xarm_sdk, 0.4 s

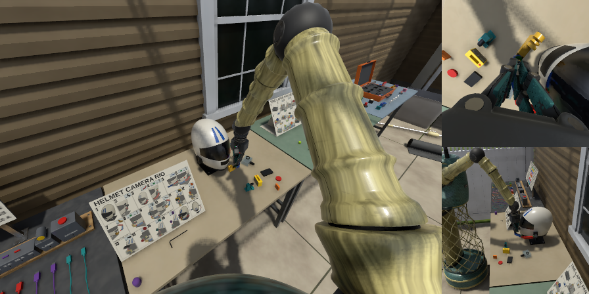R 792 -296 995, 3 1 -100, 75 66 2, 6. Base. Head -15 40. Camera 133 -22 1685, 74 -20 -64, -26 -97 0
arm.set_servo_cartesian([792.3, -296.1, 995.3, 178.7, 0.8, 131.2])
arm.set_gripper_position(47)
base.move(0.0, 0.0, 0.0)
head.move(-14.8, 40.1)

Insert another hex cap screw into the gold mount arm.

arm.set_servo_cartesian([792.1, -295.7, 985.2, 178.6, 0.8, 131.2])
arm.set_gripper_position(0)
